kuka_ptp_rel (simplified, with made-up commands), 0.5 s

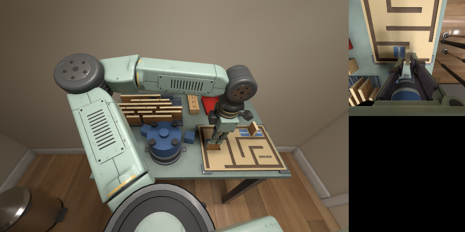R joints -25 108 78 132 69 86 -5, 468 -239 98, 0 0 -100, -97 23 0, 16. Torso joints 617. Base. Head -14 49. Camera 232 -19 543, 64 -16 -75, -24 -97 0

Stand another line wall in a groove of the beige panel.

PTP_REL {A1 -8.46, A2 -0.82, A3 -4.69, A4 -10.11, A5 -2.08, A6 7.98, A7 16.27}
